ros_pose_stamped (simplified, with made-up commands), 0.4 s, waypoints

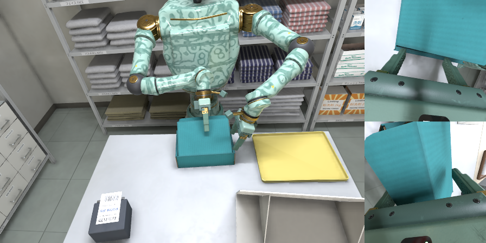R 476 5 110, 58 2 -82, 82 1 58, 110. L 537 116 85, 1 -37 -93, -100 -2 0, 81. Base. Camera 1234 9 827, -74 -10 -66, -3 99 -11
right_pose: {position: {x: 0.4757, y: 0.0049, z: 0.1105}, orientation: {x: 0.668, y: 0.679, z: 0.219, w: 0.210}}
right_gripper: {position: 0.1099}
left_pose: {position: {x: 0.5365, y: 0.1162, z: 0.0854}, orientation: {x: 0.700, y: -0.688, z: 0.136, w: 0.132}}
left_gripper: {position: 0.0805}
base: {forward: 0.0000, left: 0.0000, turn_left: 0.000}

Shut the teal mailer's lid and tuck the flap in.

right_pose: {position: {x: 0.5061, y: 0.0056, z: 0.1265}, orientation: {x: 0.680, y: 0.692, z: 0.175, w: 0.166}}
right_gripper: {position: 0.1097}
left_pose: {position: {x: 0.5345, y: 0.1171, z: 0.0723}, orientation: {x: 0.701, y: -0.690, z: 0.127, w: 0.129}}
left_gripper: {position: 0.0803}
base: {forward: 0.0000, left: -0.0001, turn_left: 0.000}
